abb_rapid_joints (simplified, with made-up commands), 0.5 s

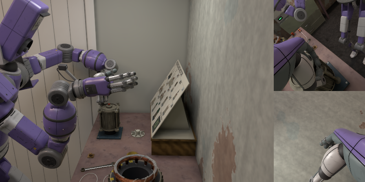R joints 60 -3 15 136 8 -70 79, 545 -237 490, 83 53 17, 52 -85 10, 96, tips 15 -12 123, 21 106 124, 4 106 125, -13 107 122. L joints 126 62 -113 89 134 -79 -96, 442 273 161, 0 0 -100, 39 92 0, 2, tips 18 -34 106, 20 -57 108, 6 -44 63, -10 -42 56. Torso joints 448. Base. Camera 525 -1099 747, 7 93 -35, 100 -8 0
T_ROB_R: MoveAbsJ [60.0,-2.7,14.8,135.8,7.5,-70.2,79.5], v10, fine, tool0;
T_ROB_R: g_MoveTo 96.0;
T_ROB_R: Set_thumb [15.0,-12.1,123.1];
T_ROB_R: Set_index [21.1,105.7,124.2];
T_ROB_R: Set_middle [4.0,106.3,125.3];
T_ROB_R: Set_ring [-12.5,106.7,121.6];
T_ROB_L: MoveAbsJ [125.6,62.0,-113.0,88.7,133.6,-78.8,-96.2], v10, fine, tool0;
T_ROB_L: g_MoveTo 1.5;
T_ROB_L: Set_thumb [17.8,-33.9,106.4];
T_ROB_L: Set_index [19.6,-56.7,108.0];
T_ROB_L: Set_middle [6.1,-44.2,63.3];
T_ROB_L: Set_ring [-10.0,-42.3,56.3];
Set_torso [448.0];
Set_base [0.0,0.0,0.0];

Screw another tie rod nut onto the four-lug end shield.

T_ROB_R: MoveAbsJ [59.7,-2.7,14.8,135.8,7.7,-70.0,79.4], v10, fine, tool0;
T_ROB_R: Set_thumb [14.9,-12.0,123.1];
T_ROB_L: MoveAbsJ [123.8,45.9,-112.6,82.3,121.9,-104.8,-141.1], v150, fine, tool0;
T_ROB_L: g_MoveTo 0.0;
T_ROB_L: Set_thumb [18.7,-40.8,103.0];
T_ROB_L: Set_index [20.4,-49.0,103.7];
T_ROB_L: Set_middle [6.1,-43.7,63.6];
T_ROB_L: Set_ring [-10.0,-42.3,56.2];
